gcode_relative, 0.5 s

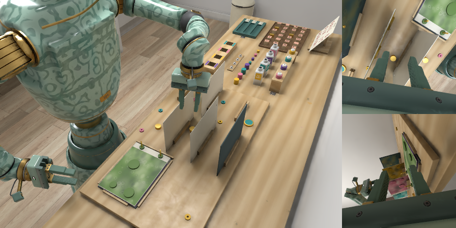R 281 -319 83, 89 42 -17, -15 -8 -99, 40. L 503 25 204, 1 -12 -99, -97 -26 2, 37. Base. Camera 820 -576 813, -39 61 -69, 86 52 -3

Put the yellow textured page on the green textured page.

T2 G91 G1 X41.0 Y92.9 Z-13.3 A-16.2 B-4.4 C-12.8 S40.1
